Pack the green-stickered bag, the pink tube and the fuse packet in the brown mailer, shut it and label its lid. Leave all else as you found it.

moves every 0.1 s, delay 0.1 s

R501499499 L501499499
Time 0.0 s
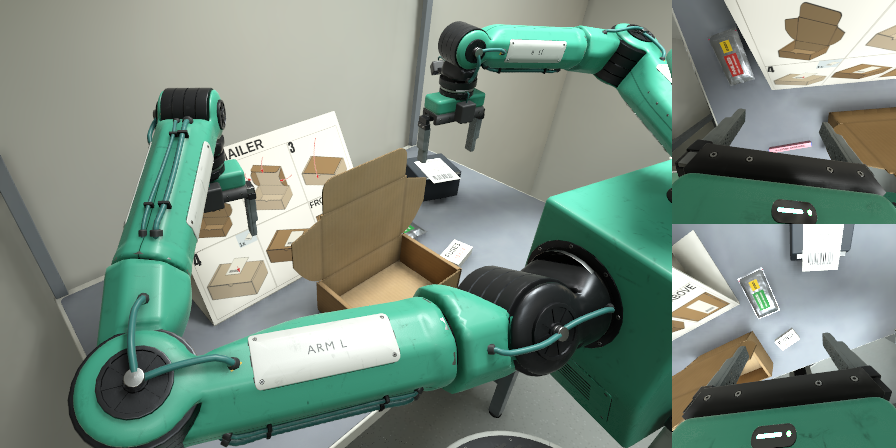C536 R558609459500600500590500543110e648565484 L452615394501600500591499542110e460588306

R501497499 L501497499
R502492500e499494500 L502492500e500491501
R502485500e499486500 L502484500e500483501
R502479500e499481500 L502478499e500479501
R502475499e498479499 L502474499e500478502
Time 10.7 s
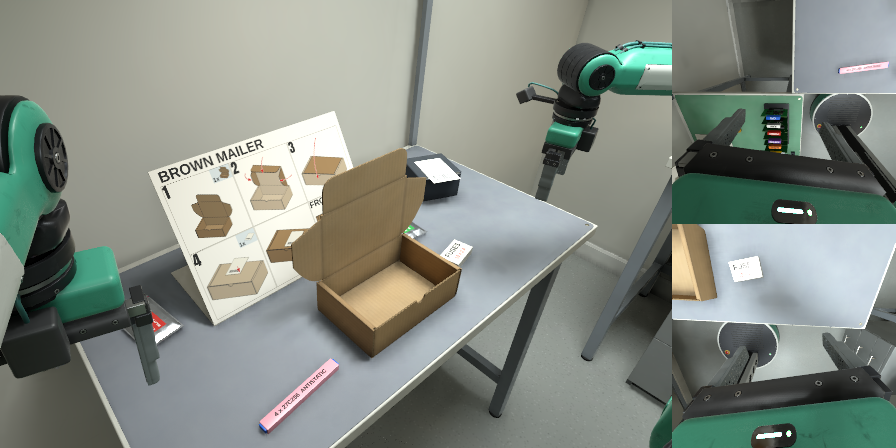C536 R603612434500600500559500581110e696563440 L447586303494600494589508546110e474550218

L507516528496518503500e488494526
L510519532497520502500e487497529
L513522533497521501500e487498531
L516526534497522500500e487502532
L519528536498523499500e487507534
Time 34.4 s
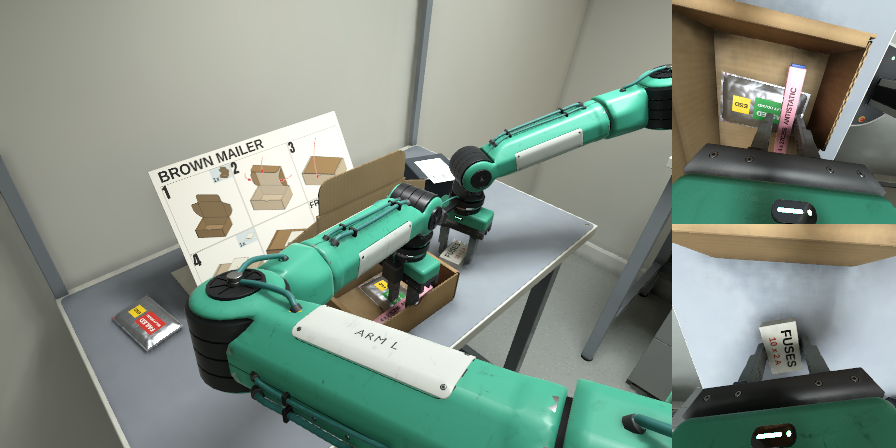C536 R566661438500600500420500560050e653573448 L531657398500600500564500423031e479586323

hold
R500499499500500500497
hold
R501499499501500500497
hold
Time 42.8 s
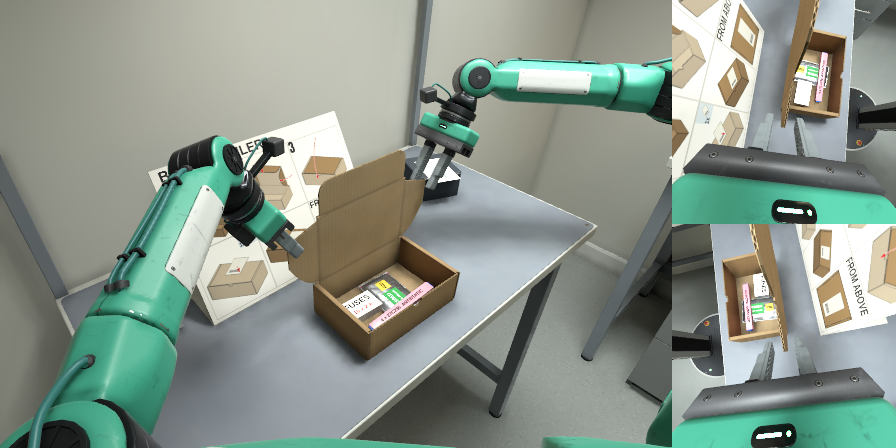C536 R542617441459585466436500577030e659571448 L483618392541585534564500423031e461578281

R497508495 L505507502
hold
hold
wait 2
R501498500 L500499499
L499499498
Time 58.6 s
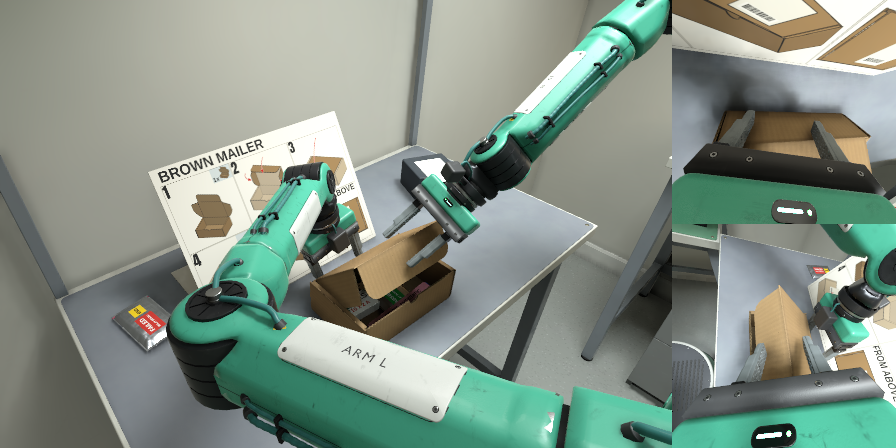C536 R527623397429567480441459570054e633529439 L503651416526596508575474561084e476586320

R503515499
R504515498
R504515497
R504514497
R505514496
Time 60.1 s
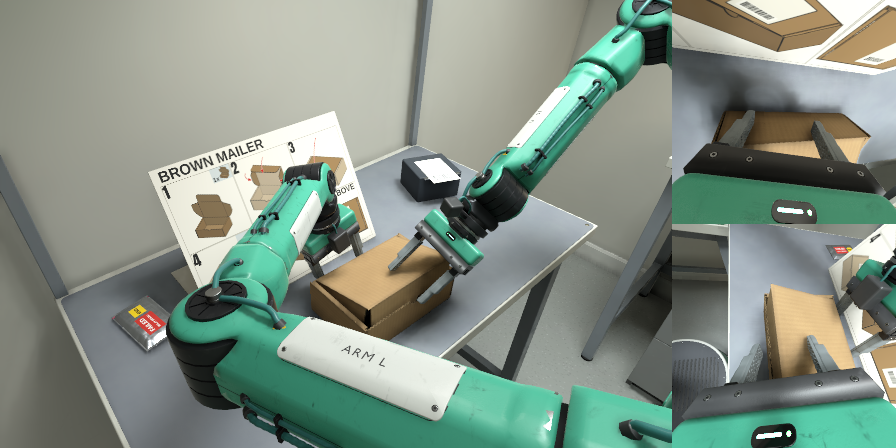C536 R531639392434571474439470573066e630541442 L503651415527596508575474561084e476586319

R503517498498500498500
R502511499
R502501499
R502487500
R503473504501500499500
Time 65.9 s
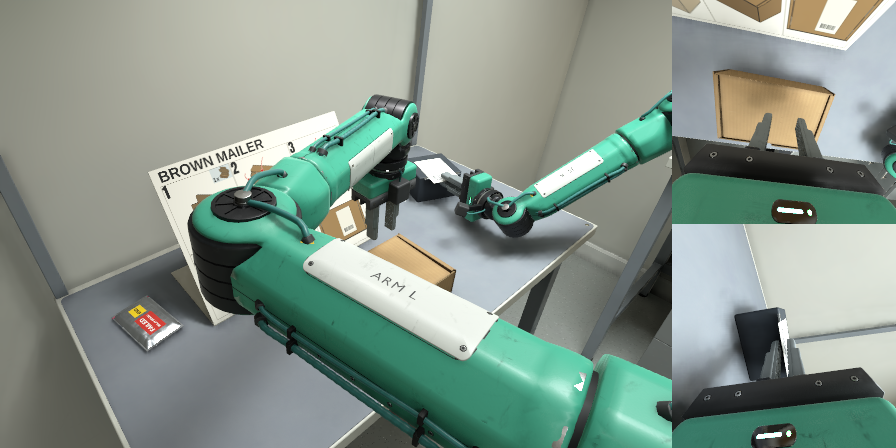C536 R567643494448505585497400504010e668580447 L521626414500600500577500564036e481567330

R500499499500500500497
hold
R500499498
R501492496
R502484493
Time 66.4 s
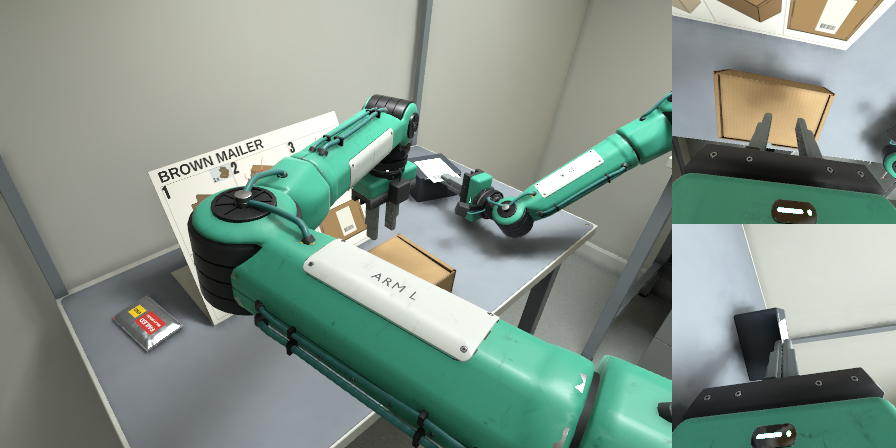C536 R567643494448505585498400504000e668580447 L521626414500600500577500564036e481567330

R504476486
R506471481e511485500
R506473474500499500500
R506479468500498500500
R506487459500496499500
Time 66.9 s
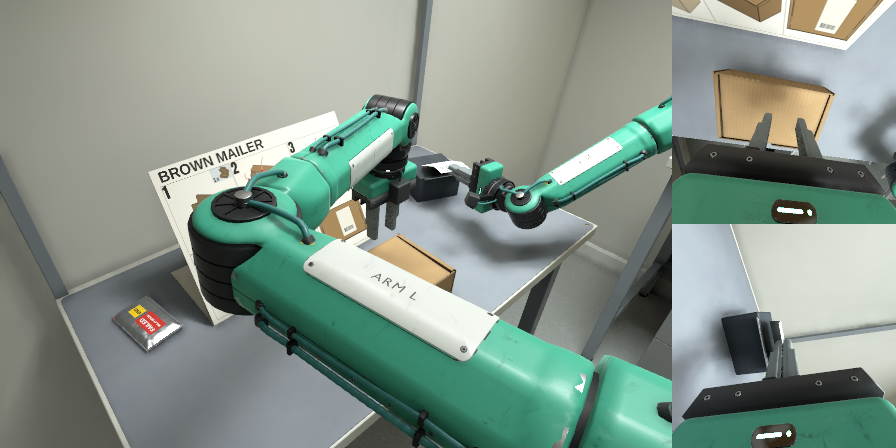C536 R570631486448506585497400505000e675574446 L521626414500600500577500564036e481567330

R506493450500495499500e508501498
R505496446499494500500e504501499
R502497447499494500500e502509498
R496498447500494500500e498516499
R490499448500494500500
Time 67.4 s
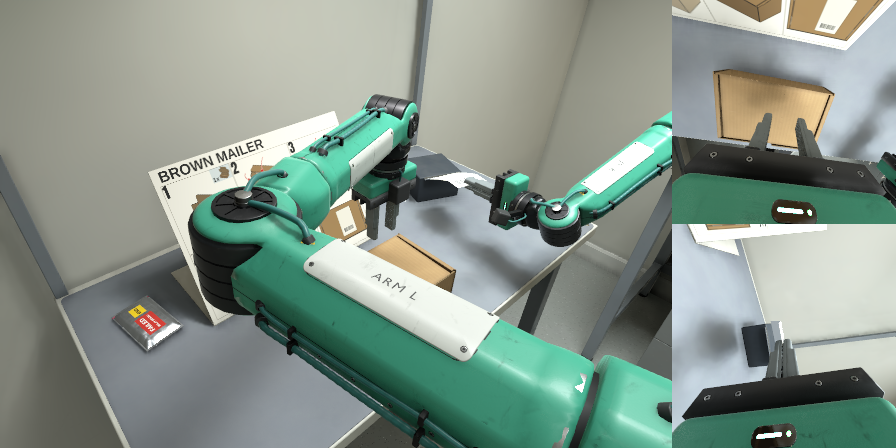C536 R573627460440508580496400506000e680575445 L521626414500600500577500564036e481566330

R483499449499494499500
R476499450499494499500
R472500453499494500500e457513504
R468500455499494500500e454513503
R465499457500494499500e452514500
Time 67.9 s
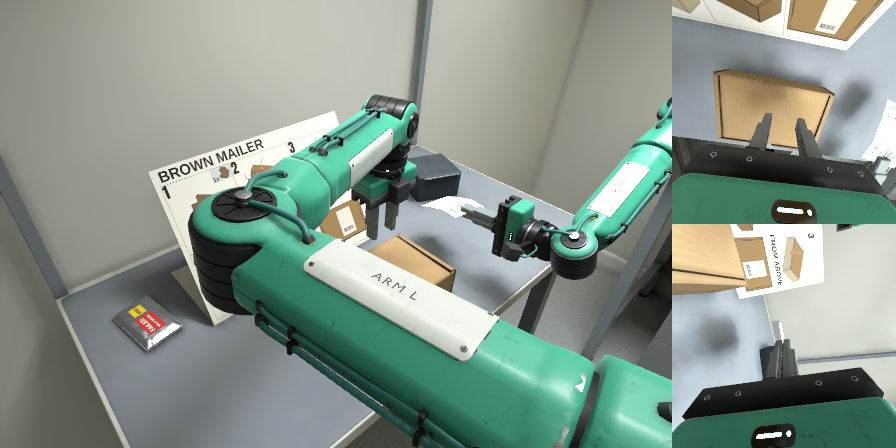C536 R563628434432509573494400507000e666583446 L521626414500600500577500564036e481567330

R465500459500494499500e452514497
R464501459499494500500e451512495
R464500459499494500500e452512492
R467500461499494499500e456510490
R470500465499495499500e461510489
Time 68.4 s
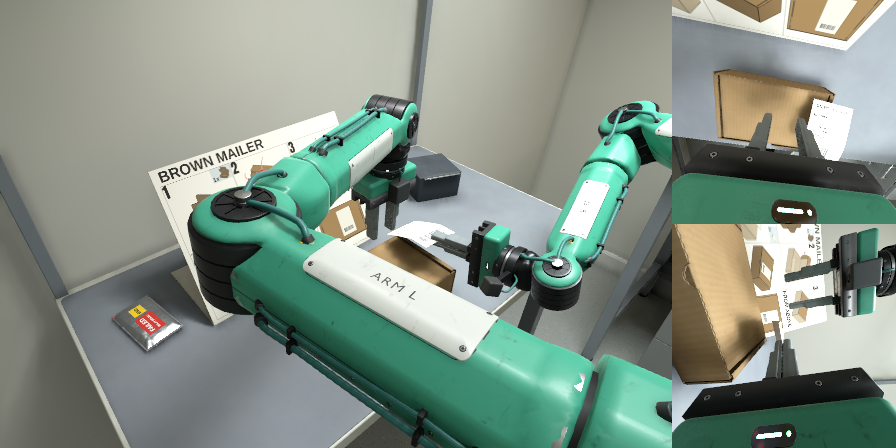C536 R544628412425511565492401508000e640591444 L521626414500600500577500564036e481566330

R477500473499496500500e472508491
R486500483e482504494
R494499491500499500500e491501497
hold
hold
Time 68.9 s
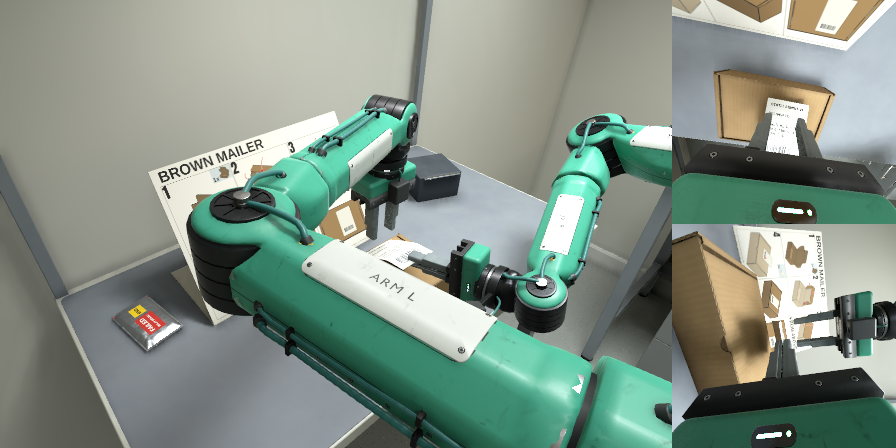C536 R533628399421512560491401509000e626594440 L521626414500600500577500564036e481567330

hold
hold
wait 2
R501499500
hold
hold
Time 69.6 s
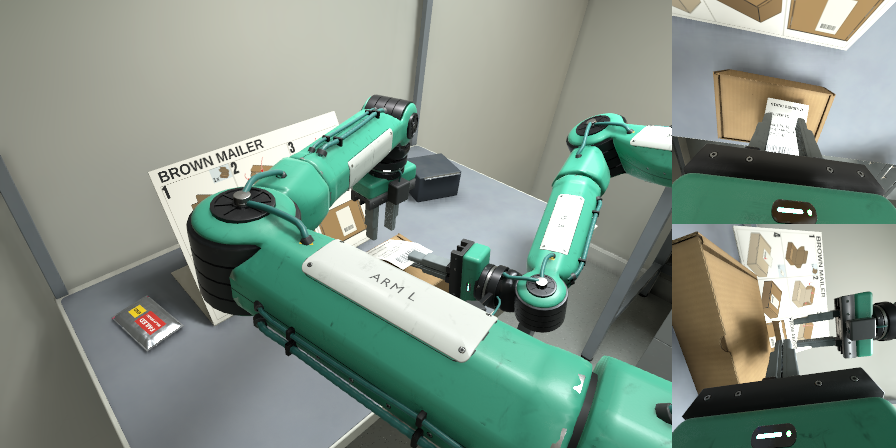C536 R533628400421512560491401509000e626594440 L521626414500600500577500564036e481567330

hold
R499510498
R498519498 L501501499
R499520498 L501512499
R500517498 L501523498
R501515498e498506497 L501528498
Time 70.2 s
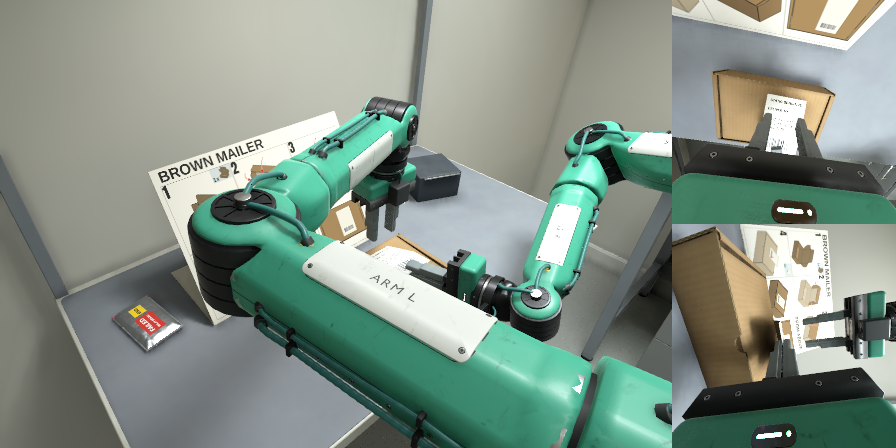C536 R533635400421512560491401509000e626598439 L521628414500600500577500564036e481568330

R501513499 L501526498
R500508499 L500521498
L500515498
L501513499e502504502
L501511499e502503502
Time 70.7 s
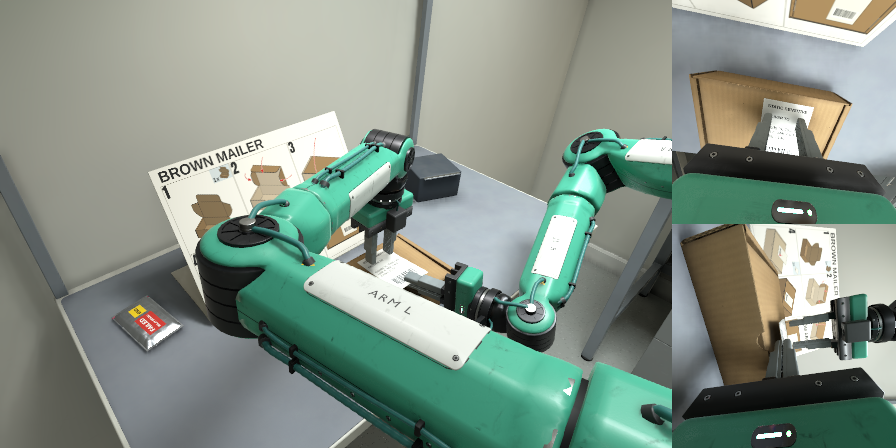C536 R533640399421512560491401509000e626601438 L521641414500600500577500564036e482575330

L500505500e501504500
L500502499
hold
hold
R501499499501500500514
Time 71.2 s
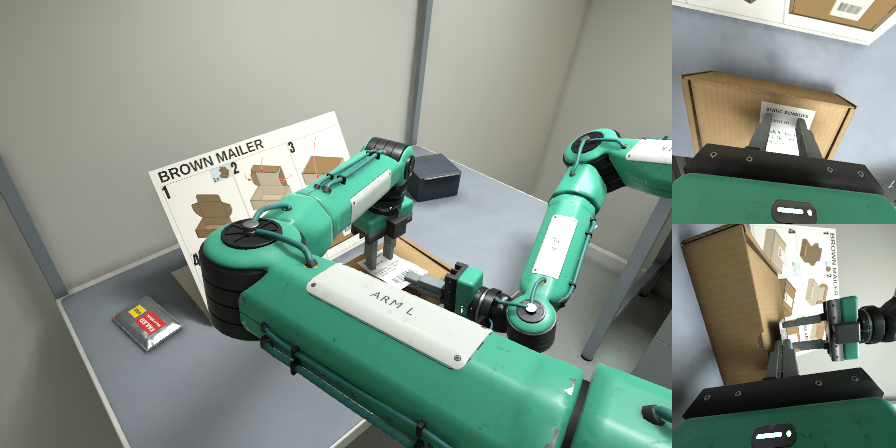C536 R533640399421512560491401509000e626601438 L521643414500600500577500564035e482576330

hold
hold
hold
R503501498
R507498495
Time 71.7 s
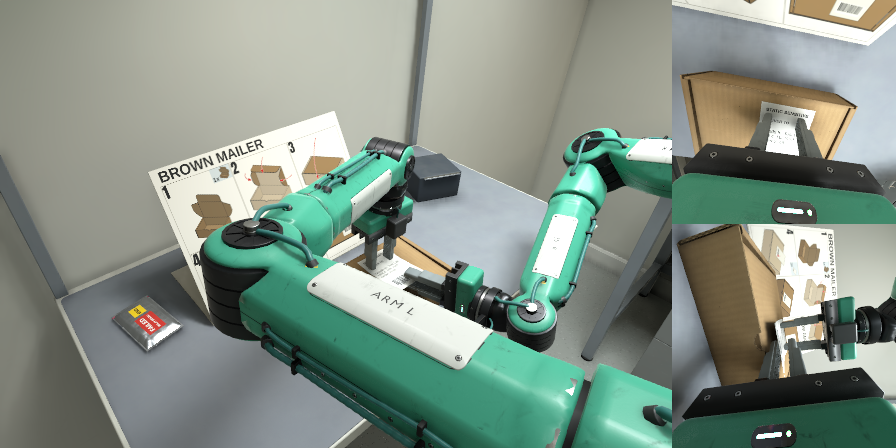C536 R533639399421511560492401508013e626601438 L521644414500600500577500564035e482576331

R514495489 L500497498
R521495483 L501491497
R525494481e503505499 L507487491
R527493479e510514497 L516491481
R525493480e519523495 L517498480
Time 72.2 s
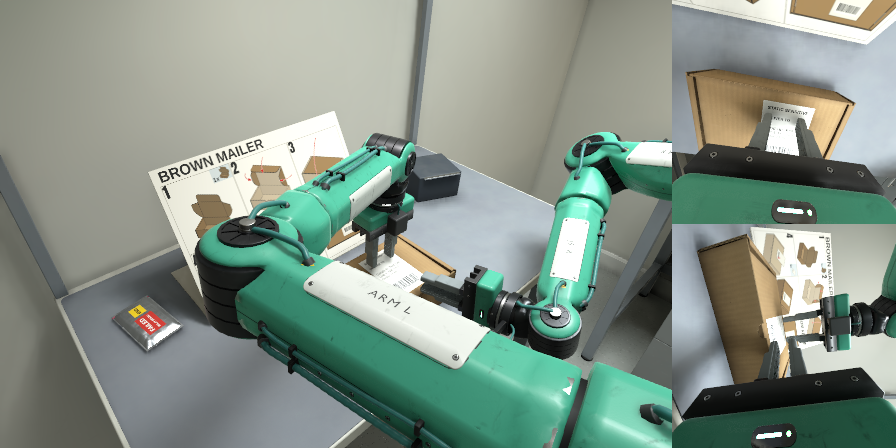C536 R540638394421512560491401508014e627603437 L522641412500600500577500564036e481574330

R522494484e522525494 L511504487
R515496490e516517495 L505508494
Re507507498 L501511498
L500509499
L500504499
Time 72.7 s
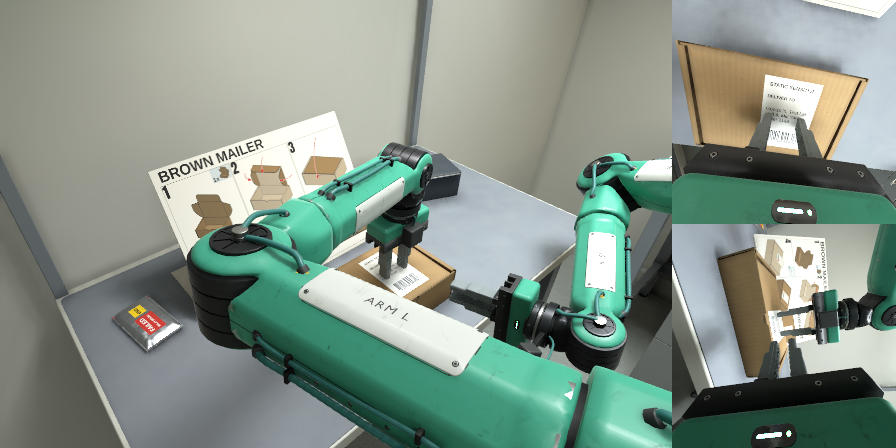C536 R550635387421512560491401508014e635612435 L527643407500600500577500564036e480576328

L501498498
L501490497
L507486491
L517490480
L518498478e497499496
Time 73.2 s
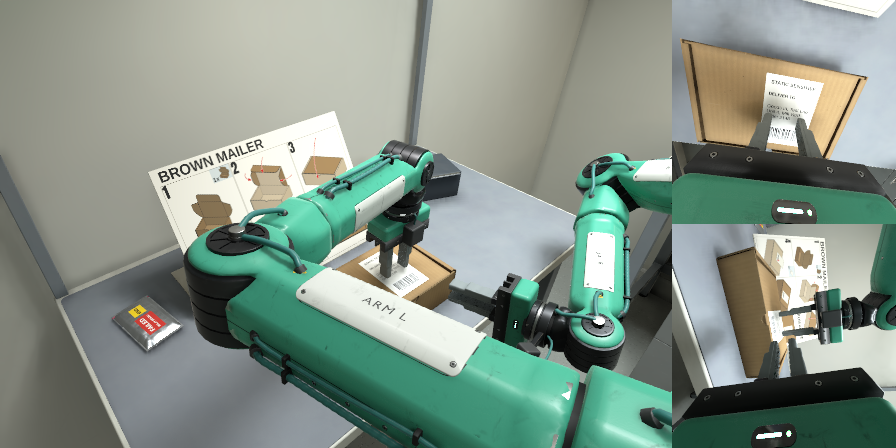C536 R550635387421512560491401508014e635612435 L528641405500600500577500564036e479575327

L511504486
L504509494
L502512498
L501510499
hold
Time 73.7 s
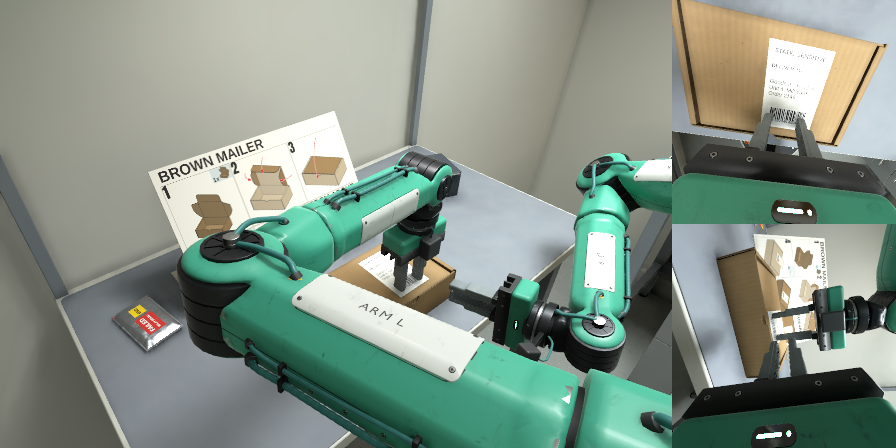C536 R550635387421512560491401508014e635612435 L533644399500600500577500564036e478576326

hold
hold
R500499499500500500540 L498484497500500500540
R500499499500500500540 L495465495500500500540
R501499498500500500540 L487455488500500499536e488476485
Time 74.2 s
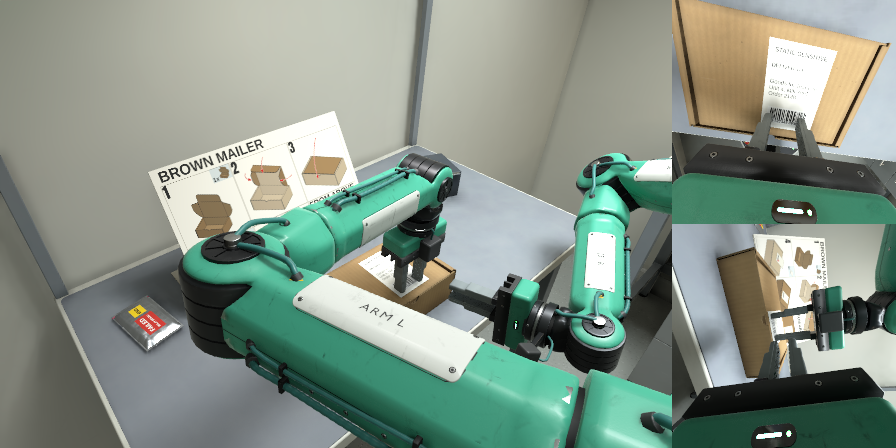C536 R550635387421512560491401508022e635612435 L533642399499600500577501564044e478575325

R501499498500500500526 L479457480e484475477
L473460476500500500500
L473464477
L479472481
L487481487
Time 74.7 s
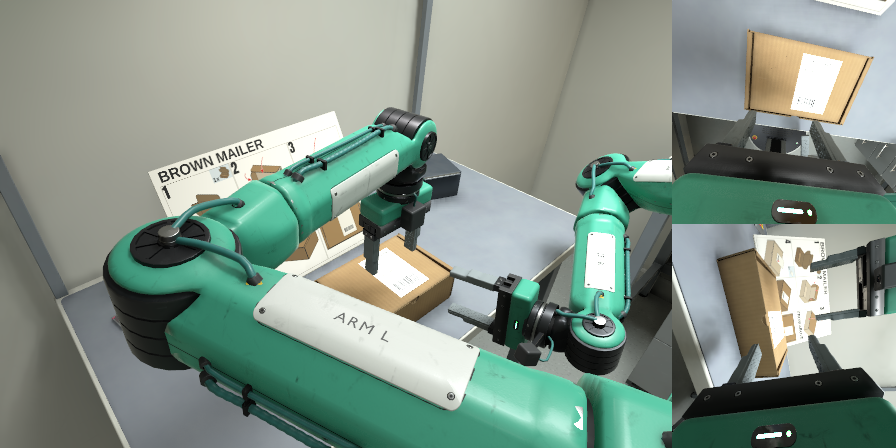C536 R550635387421512560491401508070e635612435 L522620389500600500577500564080e470563312

L494490494
hold
hold
hold
hold
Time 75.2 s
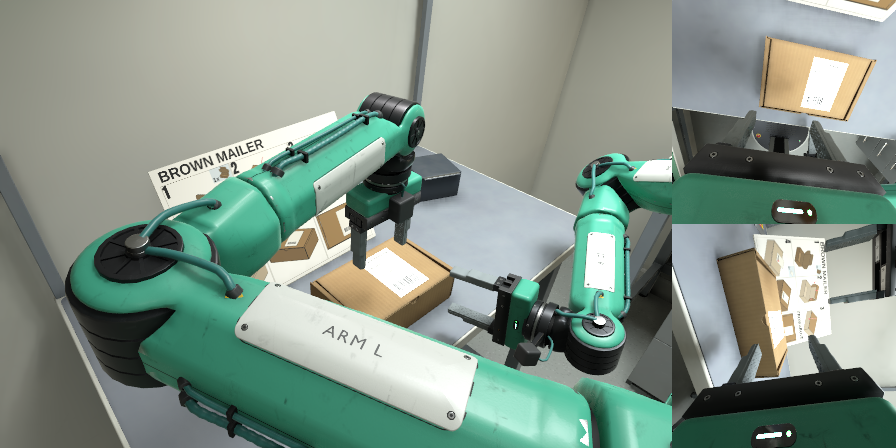C536 R550635387421512560491401508070e635612435 L518615386500600500577500564080e468561308

hold
L501499499
L502499499
hold
hold
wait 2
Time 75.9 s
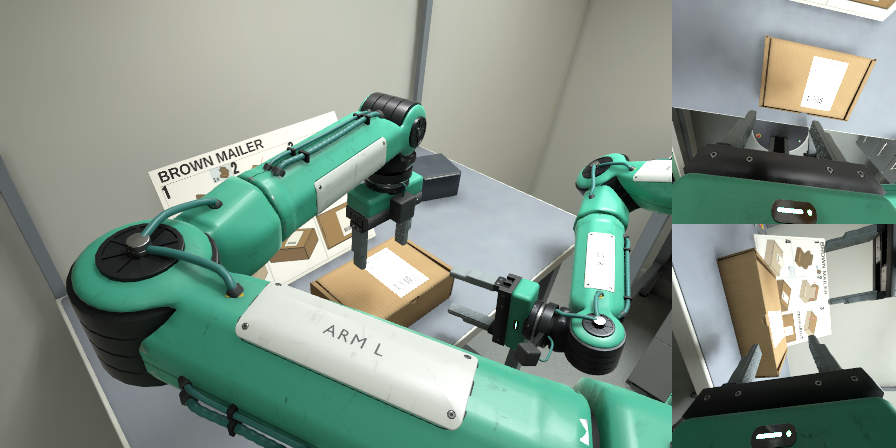C536 R550635387421512560491401508070e635612435 L518615386500600500577500564080e468561308

hold
hold
hold
hold
hold
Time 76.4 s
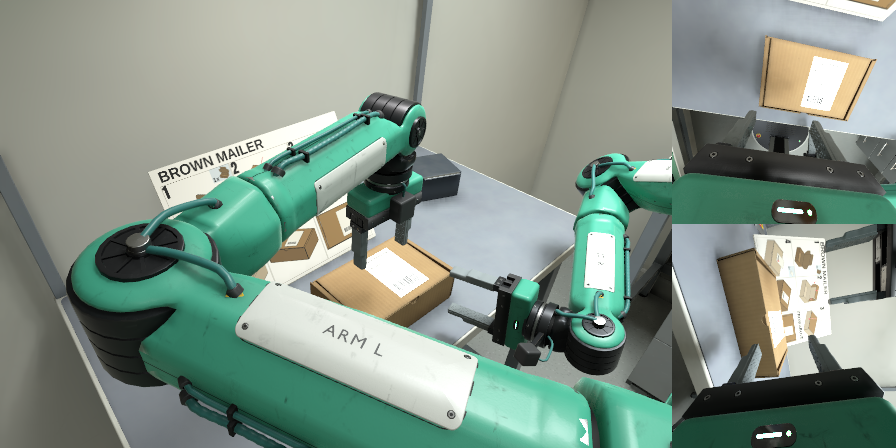C536 R550635387421512560491401508070e635612435 L518615386500600500577500564080e468561308

done
